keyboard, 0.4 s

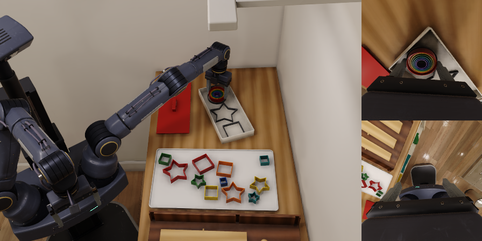R -378 1047 606, 0 100 0, -85 0 -53, 110. L 69 1323 1356, -6 99 -9, 85 0 -53, 77. Base. Camera 1358, -6 74 67, 100 8 0

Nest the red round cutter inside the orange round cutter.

L> f1 s1 k2 x5
